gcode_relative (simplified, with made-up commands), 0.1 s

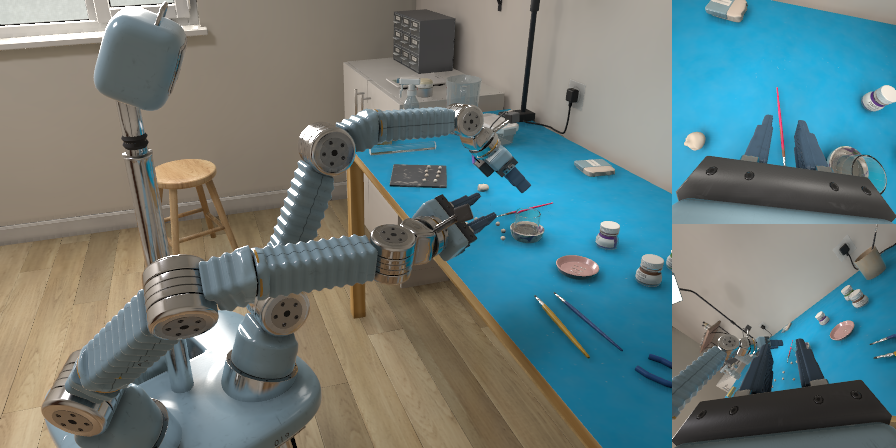R 403 423 177, -1 100 -1, 81 1 -58, 34. L 254 783 77, 34 58 -73, 86 -51 0, 32. Camera 961 -365 634, -69 57 -45, 65 76 -3

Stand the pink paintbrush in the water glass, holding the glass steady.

T1 G91 G1 X0.0 Y2.5 Z-1.0 A0.2 B0.2 C-0.2 S33.8
T2 G91 G1 X-0.1 Y0.0 Z0.0
